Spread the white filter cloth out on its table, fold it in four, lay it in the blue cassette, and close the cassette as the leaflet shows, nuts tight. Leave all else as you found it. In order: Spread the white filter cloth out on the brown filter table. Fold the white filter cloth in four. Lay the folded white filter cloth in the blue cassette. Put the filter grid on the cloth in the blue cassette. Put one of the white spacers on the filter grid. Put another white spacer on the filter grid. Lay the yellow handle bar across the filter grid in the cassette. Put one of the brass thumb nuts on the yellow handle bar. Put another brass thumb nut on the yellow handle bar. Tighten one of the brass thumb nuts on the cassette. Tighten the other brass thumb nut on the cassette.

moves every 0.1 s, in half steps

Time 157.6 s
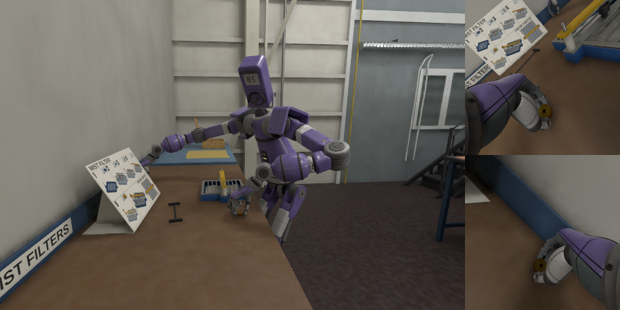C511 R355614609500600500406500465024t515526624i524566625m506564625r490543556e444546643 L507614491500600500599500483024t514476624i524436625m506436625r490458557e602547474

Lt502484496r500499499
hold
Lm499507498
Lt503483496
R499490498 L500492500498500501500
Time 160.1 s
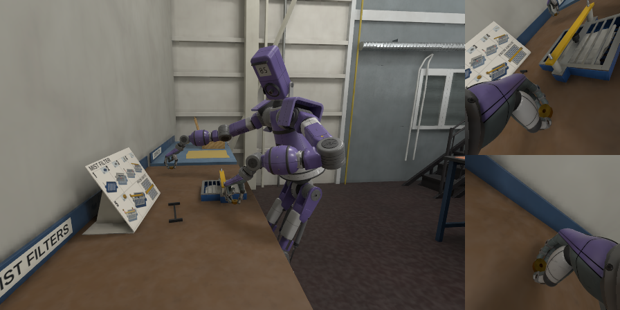C511 R389604658500600500400500493024t516525624i524565625m506564625r490543556e490544656 L502604501500600499589500455024t515475624i524436625m506437625r490457556e588542459

B479527435
B482523446
B487516461
B492509477
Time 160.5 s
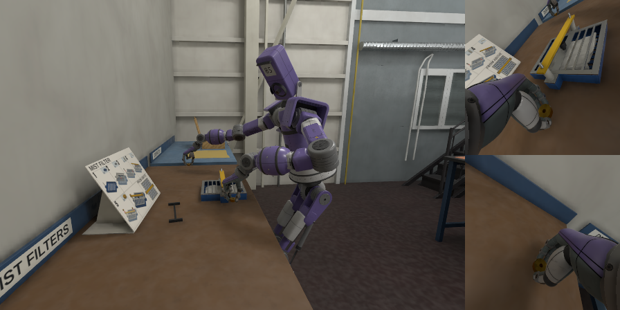C511 R418604682499600500401500512024t516525624i524565625m506564625r490543556e513544662 L500604507500600500580500440024t515475624i524436625m506437625r490457556e579542452

hold
hold
hold
hold
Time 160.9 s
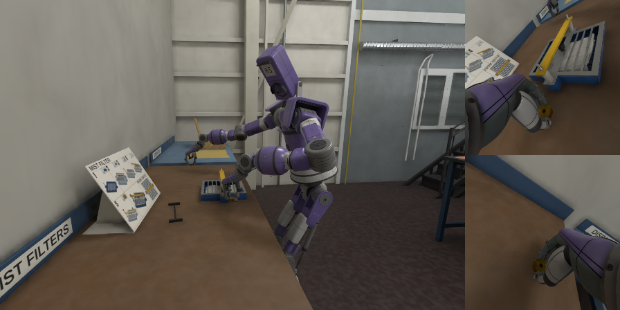C511 R420604685500600500401500513024t516525624i524565625m506564625r490543556e514544662 L499604508500600500579500438024t515475624i524436625m506437625r490457556e578542451

hold
hold
hold
R509488488 L500490500
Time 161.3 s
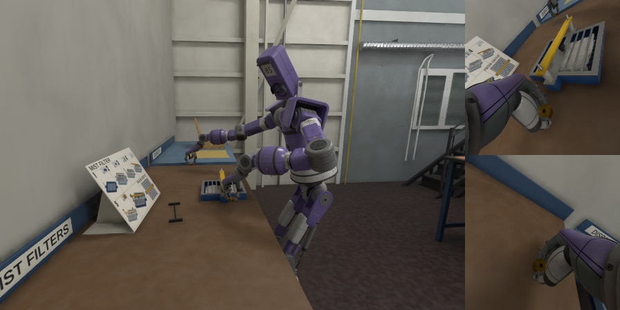C511 R420604685500600500401500513024t516525624i524565625m506564625r490543556e514544662 L499604508500600500579500438024t515475624i524436625m506437625r490457556e578542451

R520476471500496500500 L499478503
R543472445500486500500 L498464505
R557476421500478500500 L496456509
R568480408499474498500 L494452510
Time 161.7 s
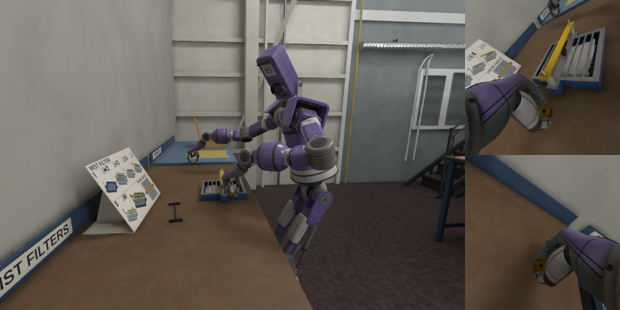C511 R426600677499600500400499508024t516525624i524565625m506564625r490543556e526548673 L499599509500600500579500439024t515475624i524436625m506437625r490457556e577540450

R567480406499476498500 L494452510500502500500
R567480406497476499500 L495452512
R567480406497476499500 L493452513
R566480409499476498500 L493452516
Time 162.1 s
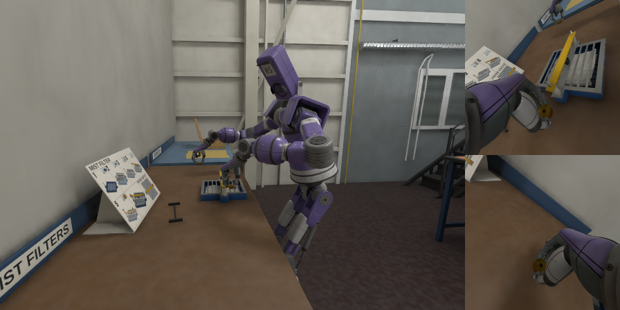C511 R441595655499600500401499489024t516525624i524565625m506564625r490543556e537549680 L497588512499600499578500438024t515475624i524436625m506437625r490457556e575539450

R567478406499476498500e525488521 L493452516502502499500
R566478404499476498500 L492454518
R566478404499476498500 L487458523
R567480406499476498500 L483468532
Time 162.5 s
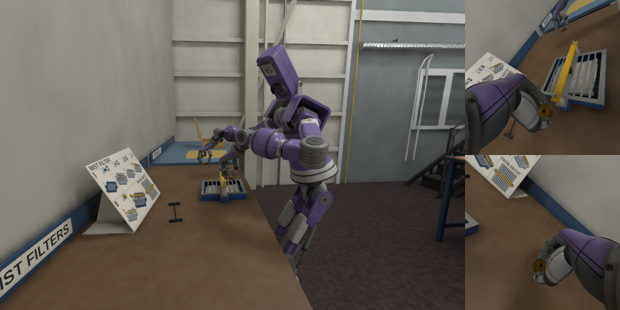C511 R454591636499600501404499473024t516525624i524565625m506564625r490543556e541547683 L496579515500600500578500437024t515475624i524436625m506437625r490457556e570540451

R567480406499476498500 L482478537
R565480407499476498500 L481494540
R566478404499476498500 L480508543500502500500
R566478404499476498500 L479520541
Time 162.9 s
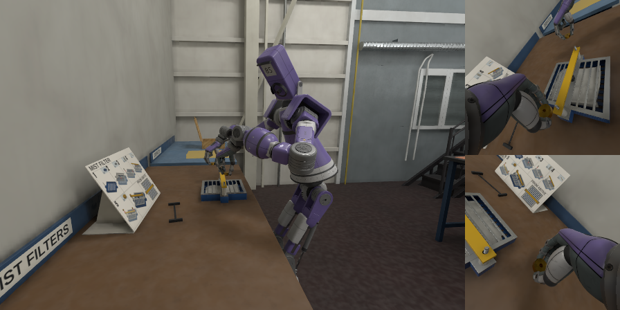C511 R468587617500600501410500457024t516525624i524565625m506564625r490543556e541549682 L492577523500600500577500437024t515475624i524436625m506437625r490457556e561547456

R564480408499478498500 L483528535
R562492413499478498500 L488536527
R556502424499480498500 L492538518
R535506451t500518495m499493497 L496526509
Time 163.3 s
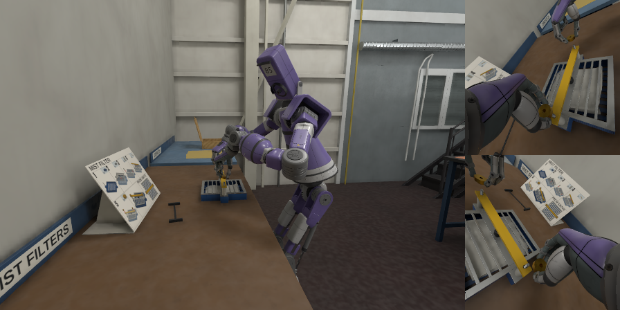C511 R481585600500600501417500444024t516525624i524565625m506564625r490543556e537554677 L489584529500600500577500436024t515475624i524436625m506437625r490457556e557553461

R513502482498496501500
hold
L501500502
R500500500
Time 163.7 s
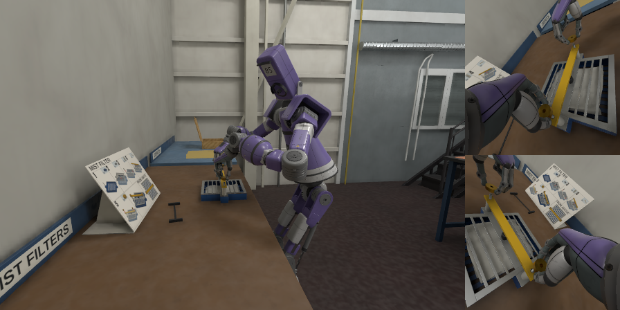C511 R482585597500600500418500442024t515526624i524565625m505564625r490543556e537555676 L489585530500600500577500436024t515475624i524436625m506437625r490457556e557554461

R499506498 L501506502
R501512497 L501512502
R501516497 L501516502
R500514500 L500514500
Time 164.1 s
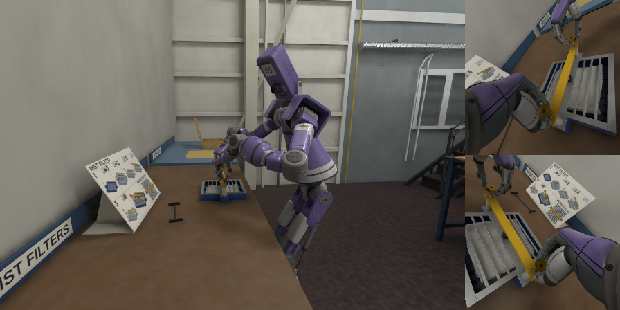C511 R483587597500600500418500442024t515526624i524565625m505564625r490543556e538556675 L489587530500600500577500436024t515475624i524436625m506437625r490457556e558554462

L499510498
R500504500 L499506498
hold
hold
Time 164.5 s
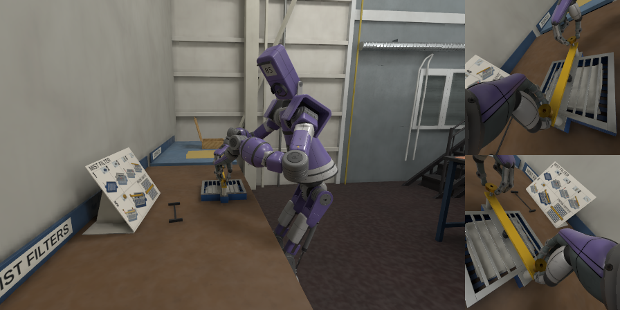C511 R483589597500600500418500442024t515526624i524565625m505564625r490543556e538557675 L489588530500600500577500436024t515475624i524436625m505437625r490457556e558555462

hold
L496504497t501484497i498511497m501505498
hold
L498504496
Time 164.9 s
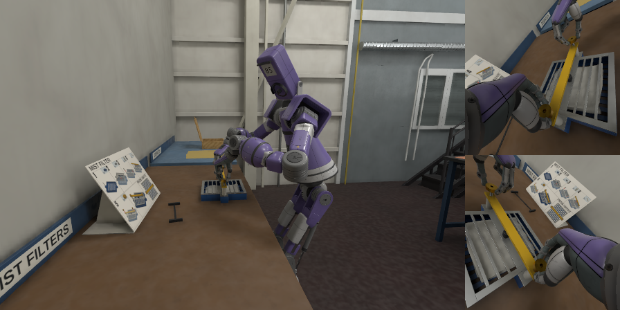C511 R483589597500600500418500442024t514526624i524565625m505564625r490543556e538557675 L489588530500600500577500436024t515476624i524436625m506437625r490457556e558555462

L502500499
L504498500
hold
L503500501
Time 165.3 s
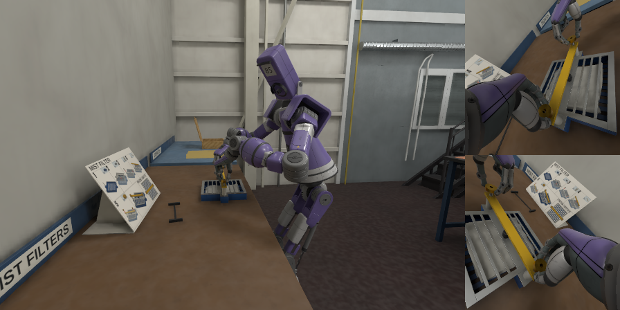C511 R482589597500600500418500442024t514526624i524565625m505564625r490543556e538557675 L489588530500600500577500436024t514475624i524436626m507436625r490457556e558555462

Rt503518495 L501500502
hold
L499500503
L498500501
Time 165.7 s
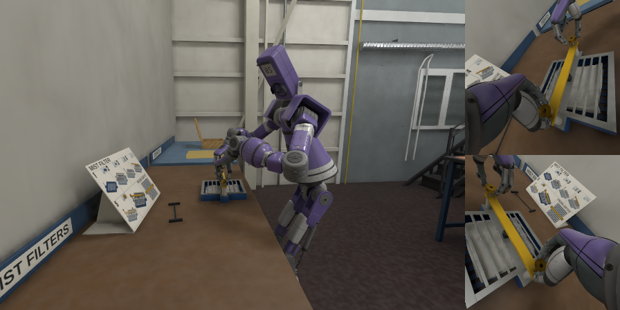C511 R482589597500600500418500442024t515526624i524566625m505564625r490543556e538557675 L489589530500600500577500436024t514476624i524436626m507436625r490457556e558555462

Lt503483496
L499498498
hold
L500500500
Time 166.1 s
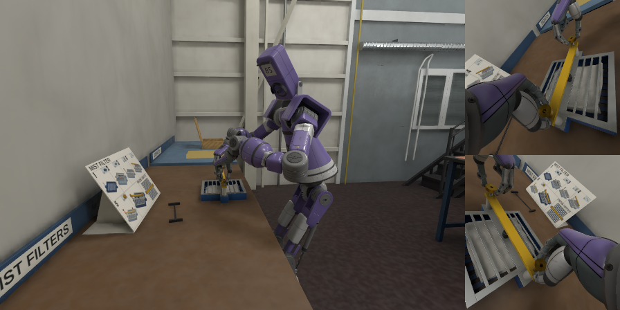C511 R482589597500600500418500442024t516526624i524566625m505564625r490543556e538557675 L489588530500600500577500436024t514476624i524436626m507436625r490457556e558555462

hold
hold
hold
R500500500502458499500t501517495i499490497 L502500499500484500500
R500502500502416499500 L502502499500466500500
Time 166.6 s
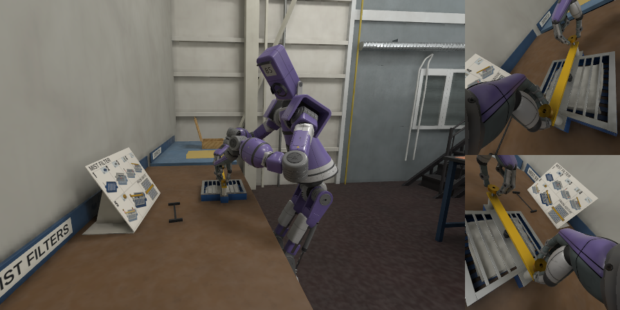C511 R483589597500600500419500441024t515526624i524566625m505564625r490543556e538555676 L489589530500600500578500437024t514476624i524436626m507436625r490457556e558555462

R499502503499396498500 L500502500500458500500
R500502500497396499500 L500504500500456500500
R500502500497394499500 L500504500500456500500t504483495
R500502500497394499500 L500504500500456500500
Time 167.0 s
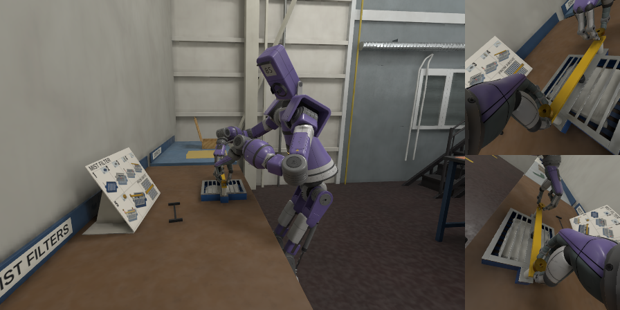C511 R483589597500600500487500401024t515526624i524566625m505564625r490543556e531551675 L489589530500600500594500466024t514476624i524436626m507436625r490457556e559560465

R500502500497394499500 L500502500500456500500
R500504500500396500500 L501502502500458500500
R500504500500396500500 L501504502499458498500
R500504500500396500500 L501504502499458498500
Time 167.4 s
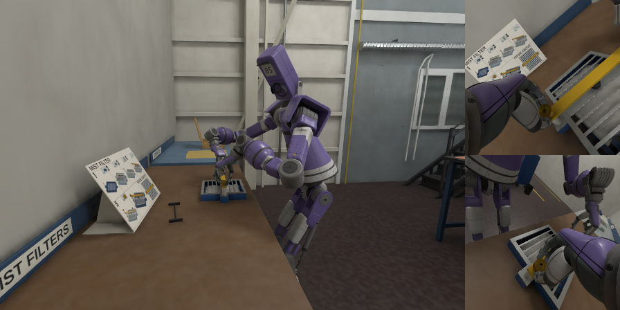C511 R483590597501600499557499418024t515526624i524565625m505564625r490543556e519551663 L489590530500600501600500496024t515475624i524436626m507437625r490457556e557565471

R500502500500394500500e436468433 L501504502498456501500
R499502498501394502500e435438444 L501504502498456501500
R498502501501396502500e438420450 L499504503500458500500
R498502501501396502500e446416447 L499502503499458498500
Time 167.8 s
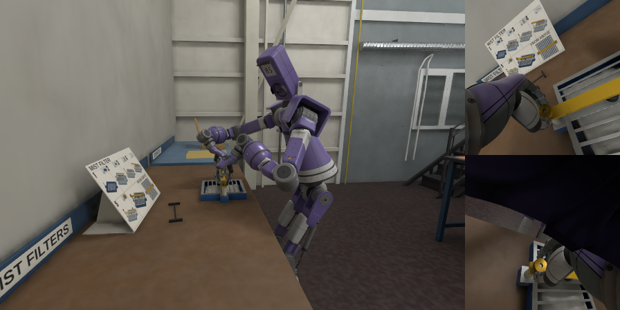C511 R483591597501600499598499480024t515526624i524565625m505564625r490543556e506541650 L489591529499600500596500528024t515476624i524436626m507437625r490457556e553571479

R500502500500398500500e455418447 L499504503499458498500
R500502500500396500500e461416446 L498504505500458500500e469504531
R498504501500402500500e470420450 L499504507500462500500e436446483
R498502501500412500500e482440460 L498502505500466500500e408388448
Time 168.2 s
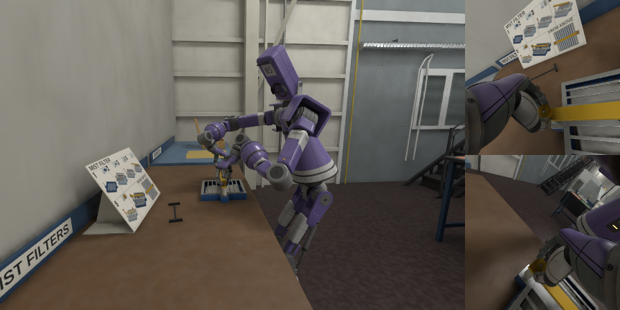C511 R483591597501600500587499549024t515526624i524566625m505564625r490543556e498524640 L489591530499600500584500554024t513475624i524436626m507436625r490457556e546570482

R498502501500434500500 L499504498499472498500e420388455
R500502500500462500500 L498502496499482498500
Le486480496
Rt497516496i498489497m501494498
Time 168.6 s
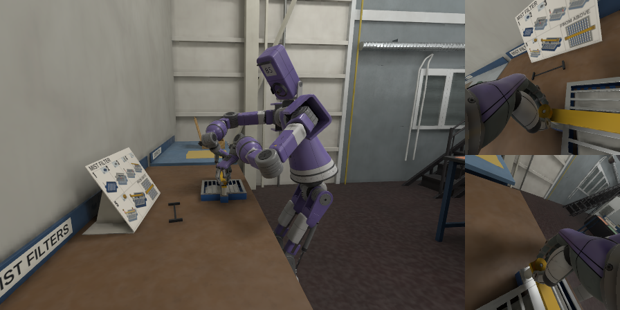C511 R483591597501600501569499573023t518526624i524566625m505564625r490543556e497520637 L489591530499600500576501565024t513476624i524437625m507436625r490457556e536555477

R499500498 Lt507483496m499506498
hold
R499500498498520501500 L500502500502520499500
R499502498498562501500 L498502501502564499500
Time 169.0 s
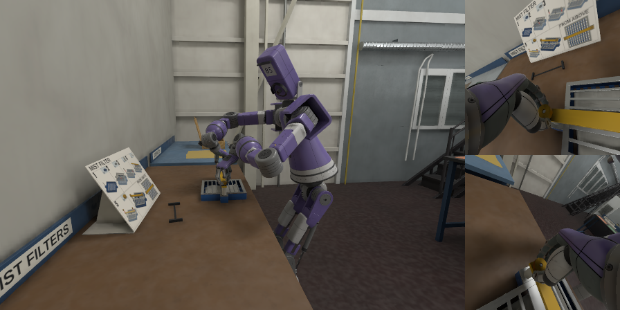C511 R483591597501600500572499569024t517527624i524566625m506564625r490543556e497521637 L489591530500600500579500561024t514476624i524437625m506437625r490457556e536554476

R500502500500598500500e509512534 L500502500499598498500
R501502497500612500500 L501502502500612500500
R501502497500614500500 L501502502502614499500e563434427
R501502497499616498500e529510573 L504502503502618499500t501482496m500503499
